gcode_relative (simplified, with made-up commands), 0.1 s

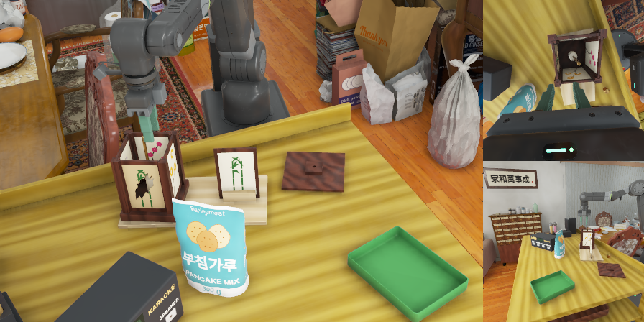R 538 -263 1123, 0 1 -100, -96 28 0, 35. Camera 1730 -189 1906, -80 8 -60, 15 99 -8

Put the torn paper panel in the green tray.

G91 G1 X1.9 Y-10.6 Z-0.2
